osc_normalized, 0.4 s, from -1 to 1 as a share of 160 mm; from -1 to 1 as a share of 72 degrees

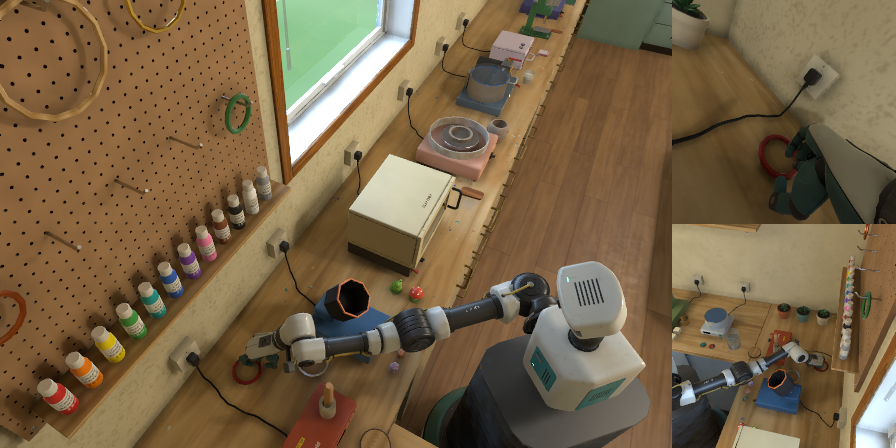R 815 -280 30, 15 4 -99, 95 -30 13, 17, tips 17 25 106, 17 70 108, 6 43 74, -10 40 66, -21 39 59. Camera 755 329 1303, -18 -64 -75, -96 27 0

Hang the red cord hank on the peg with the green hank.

[0.015, -0.004, -0.041, 0.007, -0.005, 0.001, 0.65, 0.000, 0.000, 0.000, 0.000, 0.000, 0.000, 0.000, 0.000, 0.000, 0.000, 0.000, 0.000, 0.000, 0.000, 0.000]
